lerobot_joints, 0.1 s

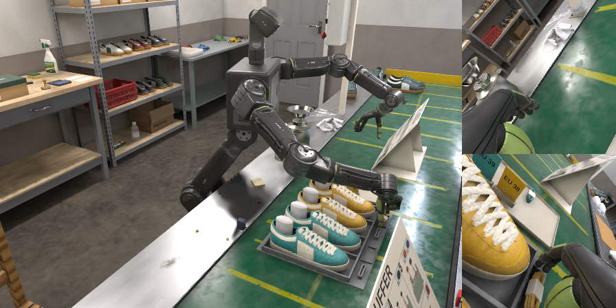R joints 58 40 -73 59 110 -55 -78, 562 -234 27, 9 2 -100, 23 97 4, 76, tips 14 1 124, 24 92 125, 7 91 125, -10 43 56, -22 42 51. L joints 96 24 -126 56 107 -102 165, 517 306 143, -3 -2 -100, 76 -65 -1, 94, tips 15 7 124, 21 -101 126, 4 -101 125, -13 -102 121, -28 -99 105. Torso joints 426. Base. Camera 356 -1493 837, -26 87 -43, 96 28 -1
{"right_j1.pos": 58.2, "right_j2.pos": 40.4, "right_j3.pos": -72.8, "right_j4.pos": 59.2, "right_j5.pos": 110.2, "right_j6.pos": -54.6, "right_j7.pos": -78.0, "right_grip.pos": 79, "right_thumb_x.pos": 14.5, "right_thumb_y.pos": 0.7, "right_thumb_z.pos": 124.2, "right_index_x.pos": 24.0, "right_index_y.pos": 91.7, "right_index_z.pos": 125.4, "right_middle_x.pos": 6.8, "right_middle_y.pos": 91.1, "right_middle_z.pos": 125.3, "right_ring_x.pos": -10.4, "right_ring_y.pos": 43.2, "right_ring_z.pos": 55.7, "right_little_x.pos": -22.0, "right_little_y.pos": 42.1, "right_little_z.pos": 50.8, "left_j1.pos": 95.7, "left_j2.pos": 23.6, "left_j3.pos": -126.2, "left_j4.pos": 56.2, "left_j5.pos": 107.2, "left_j6.pos": -102.2, "left_j7.pos": 165.5, "left_grip.pos": 98, "left_thumb_x.pos": 15.0, "left_thumb_y.pos": 7.4, "left_thumb_z.pos": 123.9, "left_index_x.pos": 20.8, "left_index_y.pos": -101.4, "left_index_z.pos": 125.6, "left_middle_x.pos": 3.7, "left_middle_y.pos": -101.3, "left_middle_z.pos": 125.4, "left_ring_x.pos": -12.9, "left_ring_y.pos": -101.6, "left_ring_z.pos": 121.3, "left_little_x.pos": -27.7, "left_little_y.pos": -99.0, "left_little_z.pos": 104.7, "t1.pos": 426.3, "forward.pos": 0.0, "left.pos": 0.0, "turn_left.pos": 0.0}

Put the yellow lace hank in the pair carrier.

{"right_j1.pos": 58.2, "right_j2.pos": 40.4, "right_j3.pos": -72.8, "right_j4.pos": 59.2, "right_j5.pos": 110.2, "right_j6.pos": -54.6, "right_j7.pos": -78.1, "right_grip.pos": 91, "right_thumb_x.pos": 14.5, "right_thumb_y.pos": -4.7, "right_thumb_z.pos": 124.2, "right_index_x.pos": 23.9, "right_index_y.pos": 98.1, "right_index_z.pos": 125.3, "right_middle_x.pos": 6.8, "right_middle_y.pos": 98.2, "right_middle_z.pos": 125.3, "right_ring_x.pos": -10.4, "right_ring_y.pos": 41.0, "right_ring_z.pos": 61.5, "right_little_x.pos": -22.0, "right_little_y.pos": 40.7, "right_little_z.pos": 53.7, "left_j1.pos": 95.7, "left_j2.pos": 23.6, "left_j3.pos": -126.2, "left_j4.pos": 56.2, "left_j5.pos": 107.2, "left_j6.pos": -102.2, "left_j7.pos": 165.5, "left_grip.pos": 98, "left_thumb_x.pos": 15.0, "left_thumb_y.pos": 7.5, "left_thumb_z.pos": 123.9, "left_index_x.pos": 20.3, "left_index_y.pos": -101.1, "left_index_z.pos": 125.4, "left_middle_x.pos": 3.7, "left_middle_y.pos": -102.3, "left_middle_z.pos": 125.4, "left_ring_x.pos": -12.8, "left_ring_y.pos": -101.2, "left_ring_z.pos": 122.1, "left_little_x.pos": -27.8, "left_little_y.pos": -98.9, "left_little_z.pos": 104.8, "t1.pos": 426.3, "forward.pos": 0.0, "left.pos": 0.0, "turn_left.pos": 0.0}
